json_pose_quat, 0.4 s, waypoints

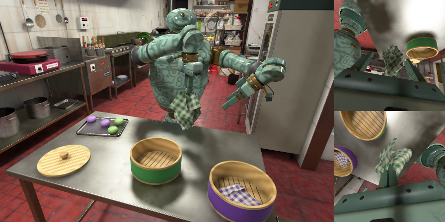R 553 26 285, 0 1 -100, -87 -49 0, 3. L 574 190 241, -29 -61 -74, 91 -42 -1, 90. Base. Camera 1356 -50 554, -91 -2 -42, -2 100 1
{"right": {"position": [0.553, 0.026, 0.285], "rotation": [0.003, -0.863, 0.506, 0.001], "gripper": 0.003}, "left": {"position": [0.574, 0.190, 0.241], "rotation": [0.193, 0.785, 0.501, -0.307], "gripper": 0.090}, "base": [0.000, 0.000, 0.000]}

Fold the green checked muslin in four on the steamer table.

{"right": {"position": [0.550, 0.027, 0.285], "rotation": [0.003, -0.796, 0.605, 0.001], "gripper": 0.004}}
